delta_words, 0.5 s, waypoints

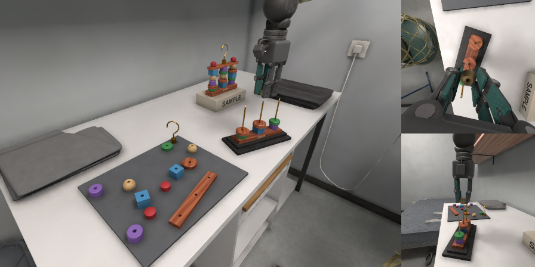R 209 231 656, 0 100 -2, -44 2 90, 27. Camera 1204, 1 52 86, 100 -1 0

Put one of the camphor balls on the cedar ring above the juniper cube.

R down 6 away 5 tipaway 0 close 10
